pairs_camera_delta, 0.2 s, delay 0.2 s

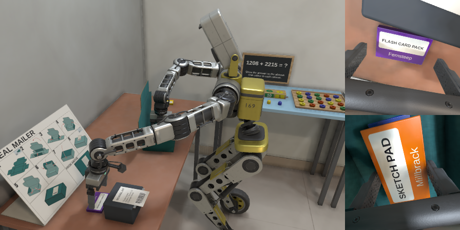R -59 95 1475, 0 89 46, 99 4 -9, 73. L -281 298 1050, -14 86 48, -16 46 -87, 110. Base. Camera 1565, 0 -88 -47

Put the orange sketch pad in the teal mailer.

R: position x=+0 y=+1 z=+0 rotation rx=+0.0 ry=-0.4 rz=-0.2 grip=+14 | L: position x=+0 y=+0 z=+0 | base forward=+0 left=+0 turn_left=+0.0
